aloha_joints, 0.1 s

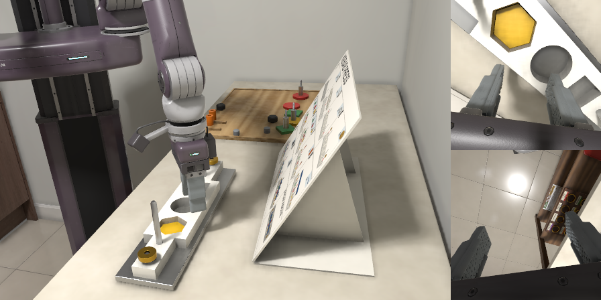R joints -16 -4 23 119 0 42 16, 333 -110 310, 0 0 -100, 0 100 0, 94. L joints 10 54 22 75 0 28 84, 509 270 67, 1 0 -100, -100 -8 -1, 54. Torso joints 843. Base. Camera 1166 206 465, -89 17 -42, 22 97 -6
[0.181, 0.949, 0.385, 1.305, 0.004, 0.492, 1.464, 0.57, -0.283, -0.067, 0.408, 2.070, -0.001, 0.732, 0.283, 1.00, 0.843, 0.000, 0.000, 0.000]

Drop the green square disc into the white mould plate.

[0.306, 0.845, 0.444, 1.428, -0.015, 0.418, 1.421, 0.59, -0.283, -0.068, 0.408, 2.070, -0.001, 0.731, 0.284, 1.00, 0.843, 0.000, 0.000, 0.000]
